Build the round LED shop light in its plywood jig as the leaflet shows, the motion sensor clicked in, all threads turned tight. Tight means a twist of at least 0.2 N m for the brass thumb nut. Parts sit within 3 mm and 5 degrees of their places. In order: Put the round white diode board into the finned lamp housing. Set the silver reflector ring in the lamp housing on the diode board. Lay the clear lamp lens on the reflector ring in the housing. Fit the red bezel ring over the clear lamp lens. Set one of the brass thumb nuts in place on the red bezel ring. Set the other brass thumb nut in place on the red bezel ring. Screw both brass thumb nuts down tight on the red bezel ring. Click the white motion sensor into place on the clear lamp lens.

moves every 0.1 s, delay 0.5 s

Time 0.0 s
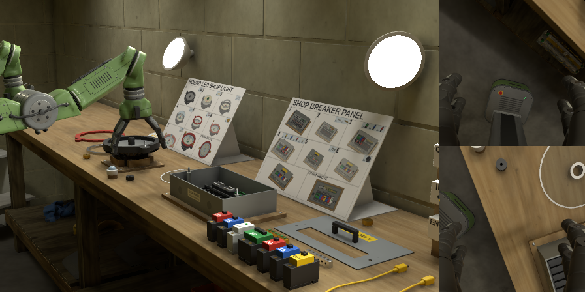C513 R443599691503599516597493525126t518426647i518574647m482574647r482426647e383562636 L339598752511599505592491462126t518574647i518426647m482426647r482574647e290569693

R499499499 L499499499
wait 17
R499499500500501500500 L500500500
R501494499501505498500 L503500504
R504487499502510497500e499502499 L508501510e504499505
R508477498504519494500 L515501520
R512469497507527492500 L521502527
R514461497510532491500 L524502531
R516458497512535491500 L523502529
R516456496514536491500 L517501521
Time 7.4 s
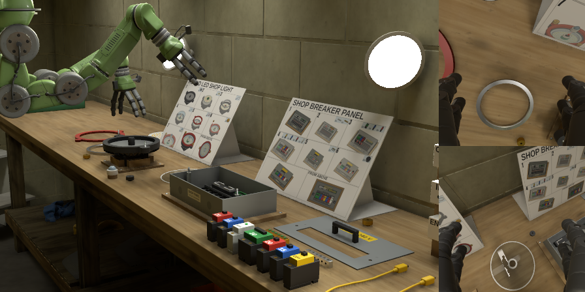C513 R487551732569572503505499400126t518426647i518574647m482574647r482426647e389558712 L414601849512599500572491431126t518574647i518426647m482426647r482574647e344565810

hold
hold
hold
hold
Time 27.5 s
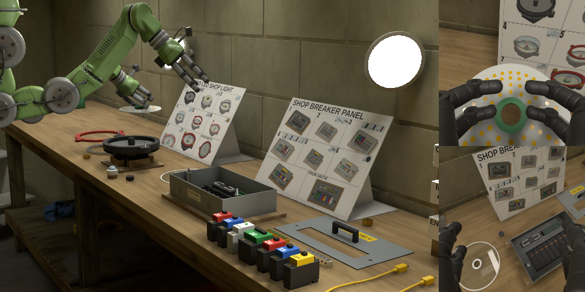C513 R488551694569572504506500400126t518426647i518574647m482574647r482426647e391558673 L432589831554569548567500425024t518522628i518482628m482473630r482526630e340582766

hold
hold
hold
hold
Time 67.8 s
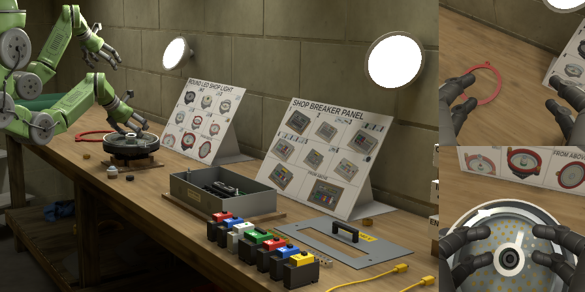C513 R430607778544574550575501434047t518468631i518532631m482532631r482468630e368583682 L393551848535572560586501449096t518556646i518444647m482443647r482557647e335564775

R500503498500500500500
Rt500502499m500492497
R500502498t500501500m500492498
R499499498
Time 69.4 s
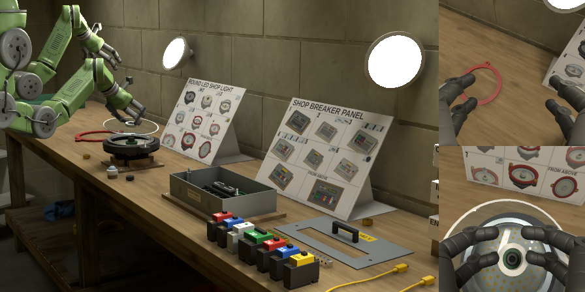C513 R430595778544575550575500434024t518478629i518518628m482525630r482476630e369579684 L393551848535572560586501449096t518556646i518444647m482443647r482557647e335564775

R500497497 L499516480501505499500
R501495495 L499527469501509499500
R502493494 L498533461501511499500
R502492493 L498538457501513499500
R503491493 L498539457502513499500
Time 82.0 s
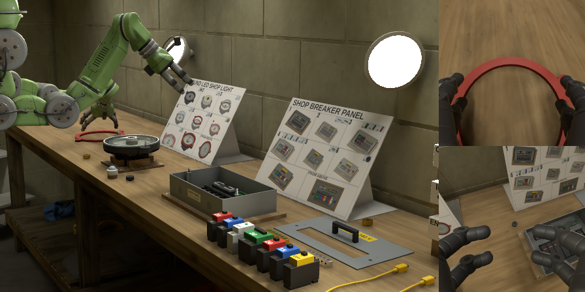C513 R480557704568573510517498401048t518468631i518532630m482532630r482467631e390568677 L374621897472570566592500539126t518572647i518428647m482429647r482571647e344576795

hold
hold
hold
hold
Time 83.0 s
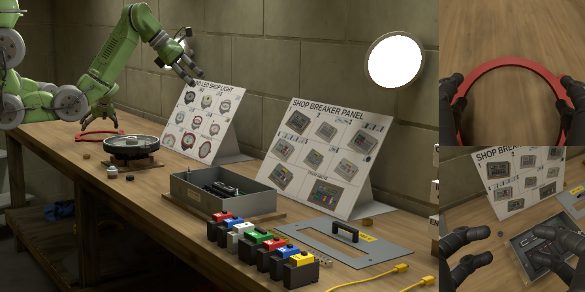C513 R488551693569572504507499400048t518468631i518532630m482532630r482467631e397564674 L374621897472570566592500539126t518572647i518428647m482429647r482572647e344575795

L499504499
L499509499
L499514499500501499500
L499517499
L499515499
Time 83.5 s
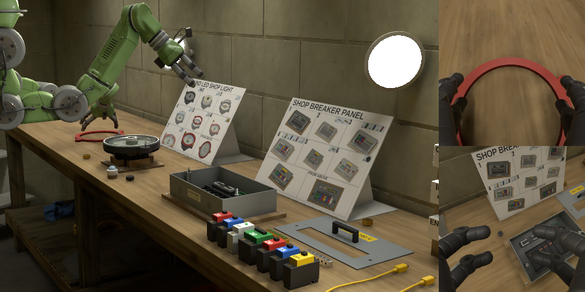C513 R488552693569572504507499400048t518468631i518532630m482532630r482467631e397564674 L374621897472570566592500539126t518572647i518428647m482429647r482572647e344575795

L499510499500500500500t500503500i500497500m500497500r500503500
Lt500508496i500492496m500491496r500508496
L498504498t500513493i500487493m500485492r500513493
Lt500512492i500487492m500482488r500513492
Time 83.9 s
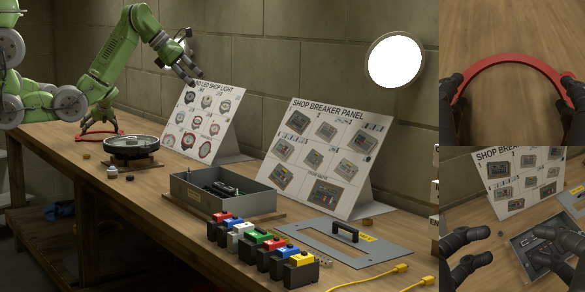C513 R488552693569572504507499400048t518468631i518532630m482532630r482467631e397564674 L374625897472570566592500539126t518572647i518428647m482429647r482572647e344576795

Lt500508495i500491494m500485489r500512493
Lm500485490r500512493
Lm500483489r500514491
Lm500482489r500516490
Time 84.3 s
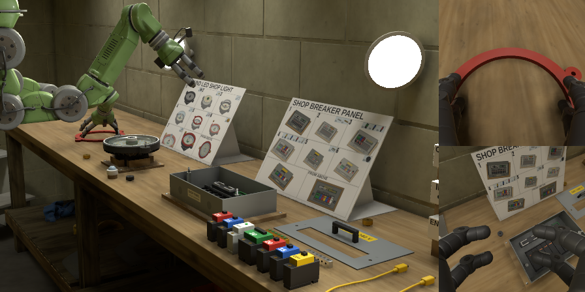C513 R488552693569572504507499400048t518468631i518532630m482532630r482467631e397564674 L375629897473570566592500538126t518577645i518424645m482424645r482576645e344576795

Lm500481489r500518490
Lm500480488r500519489
Lm500479487r500521488
Lm500478486r500523486
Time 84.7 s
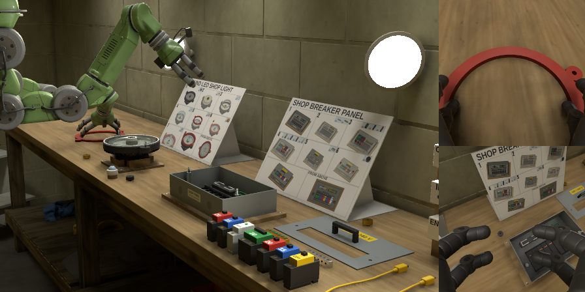C513 R488552693569572504507499400048t518468631i518532630m482532630r482467631e397564674 L374630898473570566592499538126t518588638i518413638m482419641r482579642e344577795

Lm500476485r500524485
Lr500526484
Lm500474483r500527482
Lm500473482r500529481
Lm500472481r500530480
Lm500471479r500531478
Lm500470478r500533477
Lm500469476r500534475
Lm500468475r500535473
L499500499m500467473r500536470
L499498500m500465470r500538467
L499492500m500464467r500537466
L499483500m500465468r500535468
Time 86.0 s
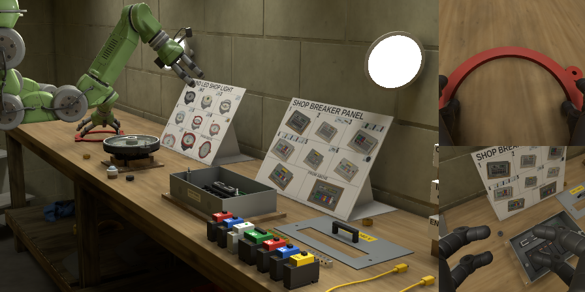C513 R488552693569572504507499400048t518468631i518532630m482532630r482467631e397564674 L374629897473570566592500538126t518587638i518413638m482420642r482579644e344577795

L499470499m500467470r500533470
L499463499m500469472r500531472e501495501
L500467499m500471473r500529473e502495501
L500478499m500473475r500527475
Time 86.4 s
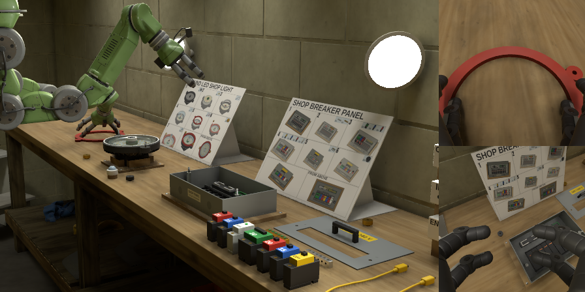C513 R488552693569572504507499400048t518468631i518532630m482532630r482467631e397564674 L374629897473570566592500538126t518587638i518413638m482421645r482579646e344577795

L500488499m500476476r500524476
Lm500479478r500521478
Lm500480478r500521478
Lm500480478r500521478
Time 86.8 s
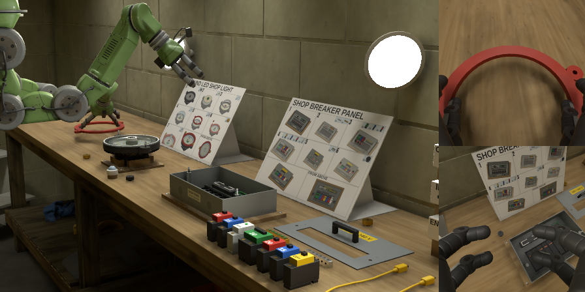C513 R488552693569572504507499400048t518468631i518532630m482532630r482467631e397564674 L374618897473570566592500538126t518587638i518413638m482421646r482579646e344576795

Lm500480478r500521478
Lm500480478r500520478
Lm500480478r500520478
Lm500480478r500520478
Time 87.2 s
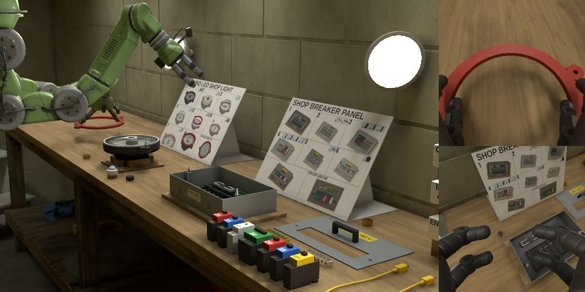C513 R488552693569572504507499400048t518468631i518532630m482532630r482467631e397564675 L374614897473570566592500538126t518587638i518413638m482421646r482578646e344575795

Lm500480478r500520478
Lm500480478r500520478
Lm500480478r500520478
Lm500480478r500520478
Lm500480478r500520478
Lm500480478r500520478
Lm500480478r500520478
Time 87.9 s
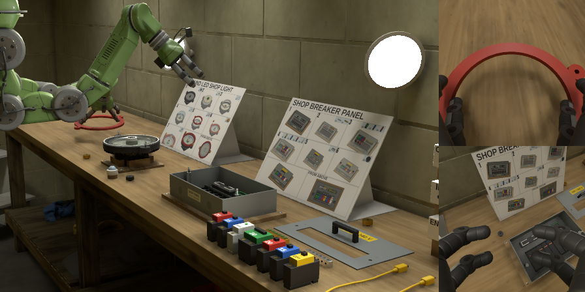C513 R488552693569572504507499400048t518468631i518532630m482532630r482467631e397564674 L374614897473570566592500538126t518587638i518413638m482421646r482579646e344575795

Lm500480478r500520478
Lm500480478r500520478
Lm500480478r500520478
Lm500480478r500520478
Lm500480478r500520478
Lm500480478r500520478
Lm500480478r500520478
Lm500480478r500520478
Lm500480478r500520478
Lm500480478r500520478
Lm500480478r500520478
Lm500480478r500520478
Lm500480478r500520478
Lm500480478r500520478
Lm500480478r500520478
Lm500480478r500520478
Lm500480478r500520478
Lm500480478r500520478
Lm500480478r500520478
Lm500480478r500520478
Lm500480478r500520478
Lm500480478r500520478
Lm500480478r500520478
Lm500480478r500520478
Lm500480478r500520478
Lm500480478r500520478
Lm500480478r500520478
Lm500480478r500520478
Lm500480478r500520478
Lm500480478r500520478
Lm500480478r500520478
Lm500480478r500520478
Lm500480478r500520478
Lm500480478r500520478
Lm500480478r500520478
Lm500480478r500520478
Lm500480478r500520478
Lm500480478r500520478
Lm500480478r500520478
Lm500480478r500520478
Lm500480478r500520478
L500497497500501500500m500480478r500520478
L503495491500504500500m500480478r500520478
L507491481500508500500m500480478r500520478
L512486467499514500500m500480478r500520478
L517482455499519500500m500480478r500520478
L520478448499523500500m500480478r500520478
L522477444498524500500m500480478r500520478
L523477443498525500500m500480478r500520478
L523477444498525500500m500480478r500520478
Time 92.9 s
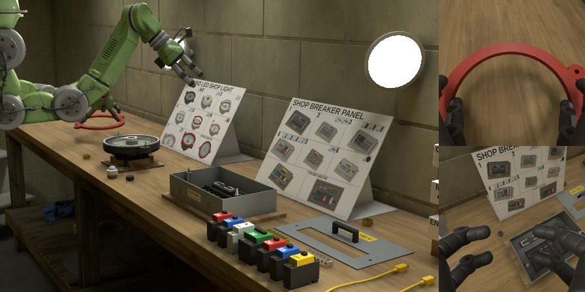C513 R488552693569572504507499400048t518468631i518532630m482532630r482467631e397564674 L376613894477570567594500533126t518587638i518413638m482421646r482579646e342577791

L523477445498526500500m500480478r500520478
L524477444498526501500m500480478r500520478
L524479444498525501500m500480478r500520478
L524482443498525501500m500480478r500520478
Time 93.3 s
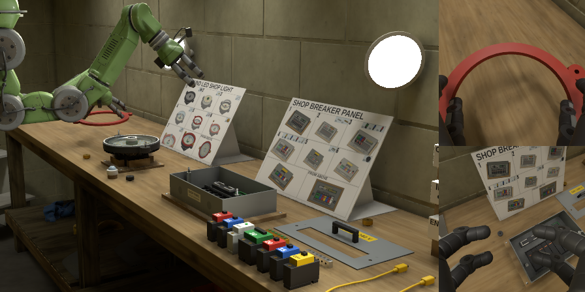C513 R488552693569572504507499400048t518468631i518532630m482532630r482467631e397564674 L383606877495571570600500507126t518587638i518413638m482421646r482579646e335585777

L524487443498526500500m500480478r500520478
L524492442498526501500m500480478r500520478
L525496442498526501500m500480478r500520478
L526498441498526501500m500480478r500520478
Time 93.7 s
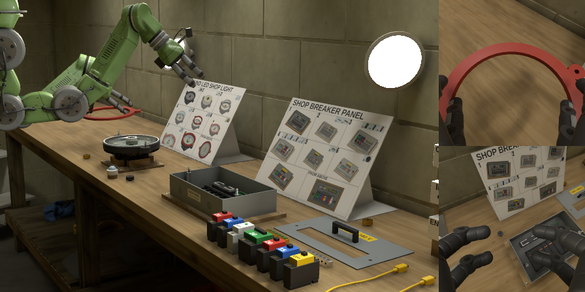C513 R488552693569572504507499400048t518468631i518532630m482532630r482467631e397564675 L395595850523573565594500466126t518587638i518413638m482421646r482579646e329587766

L526499441498526501500m500480478r500520478
L525499441499526501500m500480478r500520478
L525500441499526501500m500480478r500520478
L525500443498526501500m500480478r500520478
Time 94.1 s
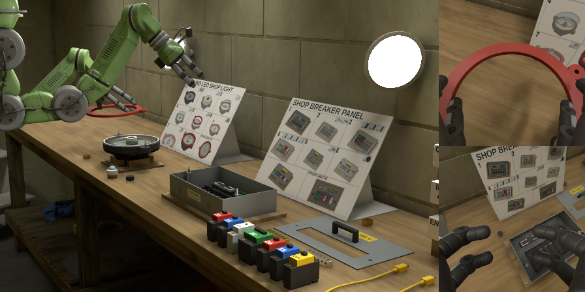C513 R488552693569572504507499400048t518468631i518532630m482532630r482467631e397564675 L406590826544574551575501434126t518587638i518413638m482421646r482579646e325586759

L523499447498524501500m500480478r500520478
L519499456499520501500m500480478r500520478
L513499469499514501500m500480478r500520478
L508499482499508500500m500480478r500520478
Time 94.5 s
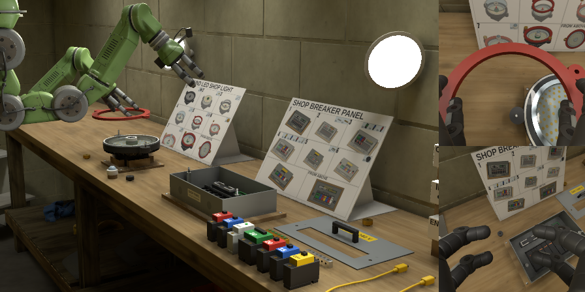C513 R488552693569572504507499400048t518468631i518532630m482532630r482467631e397564675 L417590802557576531547501412126t518587638i518413638m482421646r482579646e325586755

L503499492m500480478r500520478
L499499497500501500500m500480478r500520478
L498499500m500480478r500520478
Lm500480478r500520478
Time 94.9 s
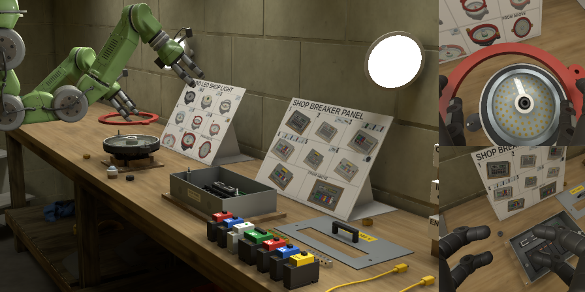C513 R488552693569572504507499400048t518468631i518532630m482532630r482467631e397564675 L426590782562577512518501402126t518587638i518413638m482421646r482579646e328585753

Lm500480478r500520478
Lm500480478r500520478
Lm500480478r500520478
Lm500480478r500520478
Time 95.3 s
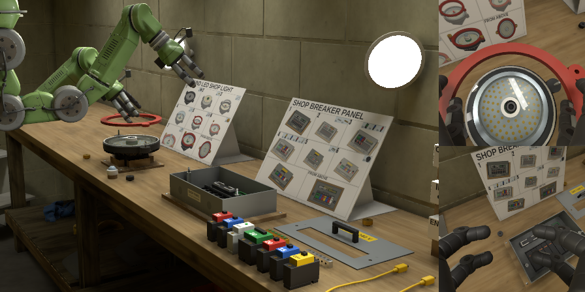C513 R489552693569572504507499400048t518468631i518532630m482532630r482467631e397564675 L430590775563578505508500400126t518587638i518413638m482421646r482579646e329585753

Lm500480478r500520478
Lm500480478r500520478
Lm500480478r500520478
Lm500480478r500520478
Lm500480478r500520478
Lm500480478r500520478
Lm500480478r500520478
Lm500480478r500520478
Lm500480478r500520478
Lm500480478r500520478
Lm500480478r500520478
Lm500480478r500520478
Lm500480478r500520478
Lm500480478r500520478
Lm500480478r500520478
Lm500480478r500520478
Lm500480478r500520478
Lm500480478r500520478
Lm500480478r500520478
Lm500480478r500520478
Lm500480478r500520478
Lm500480478r500520478
Lm500480478r500520478
Lm500480478r500520478
Lm500480478r500520478
Lm500480478r500520478
Lm500480478r500520478
Lm500480478r500520478
Lm500480478r500520478
Lm500480478r500520478
Lm500480478r500520478
Lm500480478r500520478
Lm500480478r500520478
Lm500480478r500520478
Lm500480478r500520478
Lm500480478r500520478
Lm500480478r500520478
Lm500480478r500520478
Lm500480478r500520478
Lm500480478r500520478
Lm500480478r500520478
Lm500480478r500520478
Lm500480478r500520478
Lm500480478r500520478
Lm500480478r500520478
Lm500480478r500520478
Lm500480478r500520478
Lm500480478r500520478
Lm500480478r500520478
Lm500480478r500520478
Lm500480478r500520478
Lm500480478r500520478
Lm500480478r500520478
Lm500480478r500520478
Lm500480478r500520478
Lm500480478r500520478
Lm500480478r500520478
Lm500480478r500520478
Lm500480478r500520478
Lm500480478r500520478
Lm500480478r500520478
Lm500480478r500520478
Lm500480478r500520478
Lm500480478r500520478
Lm500480478r500520478
Lm500480478r500520478
Lm500480478r500520478
Lm500480478r500520478
Lm500480478r500520478
Lm500480478r500520478
Lm500480478r500520478
L499502500m500480478r500520478
L499506500m500480478r500520478
L498512499m500480478r500520478
L498518499500501500500m500480478r500520478
L498520500m500480478r500520478
L498518500m500480478r500520478
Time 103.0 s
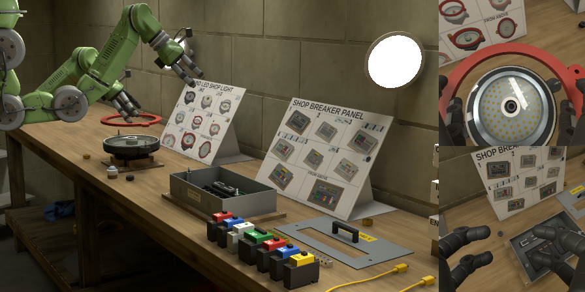C513 R489552693569572504507499400048t518468631i518532630m482532630r482467631e397564675 L430590775563578505508500400126t518587638i518413638m482421646r482579646e329585753

L498512500m500480478r500520478
L498507500m500480478r500520478
L498504500m500480478r500520478
L499503500m500480478r500520478
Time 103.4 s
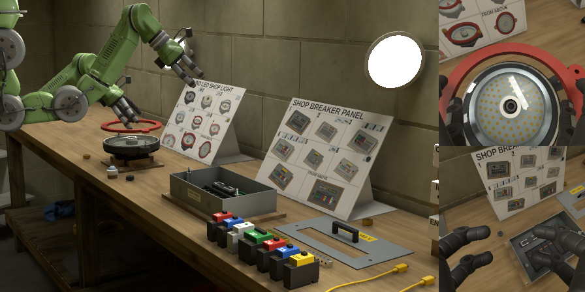C513 R488552693569572504507499400048t518468631i518532630m482532630r482467631e397564675 L430596775563578505507500400126t518587638i518413638m482421646r482579646e327587752

L499503499m500480478r500520478
L499503500m500480478r500520478
L499502500m500480478r500520478
L499501500m500480478r500520478
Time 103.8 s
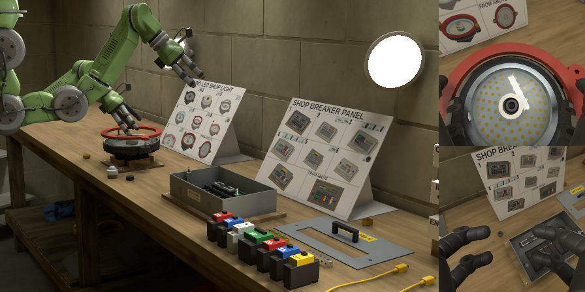C513 R488552693569572504507499400048t518468631i518532630m482532630r482467631e397564675 L429601775563578505507500400126t518587638i518413638m482421646r482579646e325589752

Lm500480478r500520478
L498500499m500480478r500520478
Lm500480478r500520478
Lm500480478r500520478
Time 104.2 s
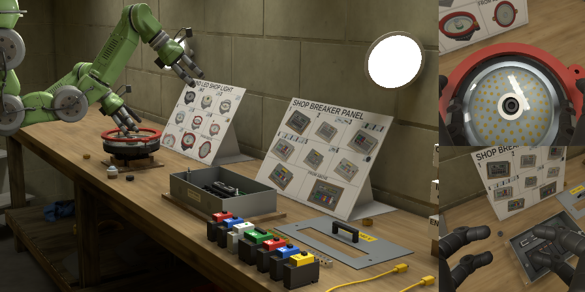C513 R489552693569572504507499400048t518468631i518532630m482532630r482467631e397564675 L429603775563578505507500400126t518587638i518413638m482421646r482579646e324590752

Lm500480478r500520478
Lm500480478r500520478
Lm500480478r500520478
Lm500480478r500520478
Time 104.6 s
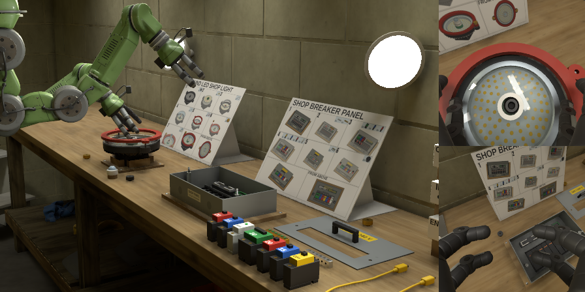C513 R489552693569572504507499400048t518468631i518532630m482532630r482467631e397564675 L429604775563578505507500400126t518587638i518413638m482421646r482579646e324590752

Lm500480478r500520478
Lm500480478r500520478
Lm500480478r500520478
Lm500480478r500520478
Lm500480478r500520478
Lm500480478r500520478
Lm500480478r500520478
Lm500480478r500520478
Lm500480478r500520478
Lm500480478r500520478
Lm500480478r500520478
Lm500480478r500520478
Lm500480478r500520478
Lm500480478r500520478
Lm500480478r500520478
Lm500480478r500520478
L499499500m500480478r500520478
L499501500m500480478r500520478
L499503500m500480478r500520478
L498505500m500480478r500520478
L498506500t500495503i500503502m500501495r500499495
L499505500t500489507i500509506m500507499r500493499
L499502500t500487508i500512508m500508501r500492501
Lt500488505i500511506m500502502r500498502
Lt500495501i500501500m500504502r500496502
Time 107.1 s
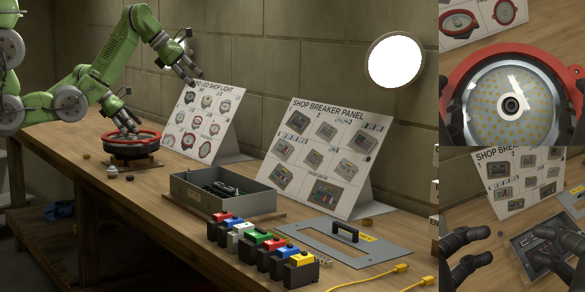C513 R489552693569572504507499400048t518468631i518532630m482532630r482467631e397564675 L429605775563578505507500400126t518587638i518413638m482421646r482579646e324591751

Lt500492502i500517505m500524505r500476505
Lt500476505i500544506m500552503r500447503
L499500500t500454503i500574497m500575489r500424490
L499500500t500506498i500491497m500484496r500515496
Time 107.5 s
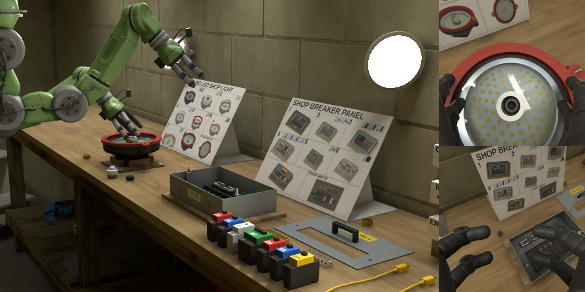C513 R488552693569572504507499400048t518468631i518532630m482532630r482467631e397564675 L429607775563578505507500400126t518578644i518419643m482427645r482573645e323591751

L500493501m500452494r500544494
L500482500m500441491r500557492
L499469500m500475493r500525493
L498464499m500499499r500502499
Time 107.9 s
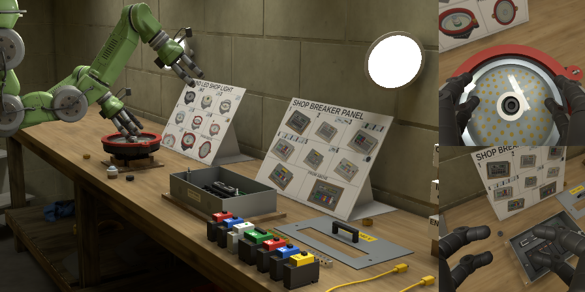C513 R488552693569572504507500400048t518468631i518532630m482532630r482467631e397564675 L429605775563577505507500400090t518557650i518450651m482457651r482545651e323591751

L498469499m500508503r500493503
L499480500m500507503
L499490500
hold
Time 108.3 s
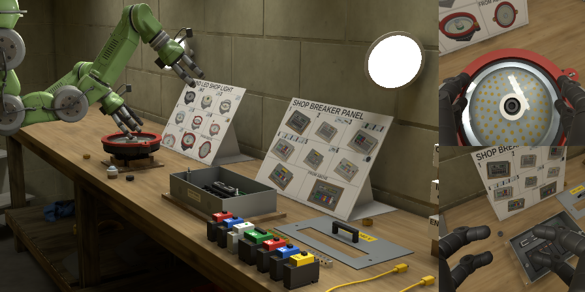C513 R489552693569572504507499400048t518468631i518532630m482532630r482467631e397564675 L429601775563578505507500400119t518569647i518434648m482423645r482575645e325590752

L499500500m500501500r500499500
hold
hold
hold
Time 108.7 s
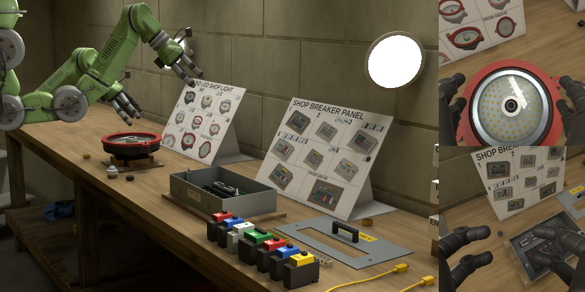C513 R488552693569572504507499400048t518468631i518532630m482532630r482467631e397564675 L429590775563578505507500400123t518570647i518431647m482428646r482572646e329586753

hold
L498500501
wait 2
R499500500i500501501m500501501r500500501 L498499501
R501506501t500496506i500507509m500507509r500494509 L495495507500497499500
R504514504500498500500t500491512i500508514m500508514r500492514 L491491515500494499500
